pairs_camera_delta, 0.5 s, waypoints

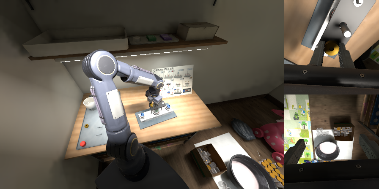R 494 316 261, 0 68 73, -32 -69 64, 110. L 77 78 707, 0 68 74, 68 54 -49, 27. Base. Head 43 47. Camera 748, 0 -68 -73

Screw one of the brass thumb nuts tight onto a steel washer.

R: position x=+0 y=+0 z=+0 rotation rx=+0.4 ry=+0.0 rz=-0.1 | L: position x=-1 y=+1 z=-1 rotation rx=-0.1 ry=+2.1 rz=+2.2 grip=+15 | base forward=+0 left=+0 turn_left=+0.0
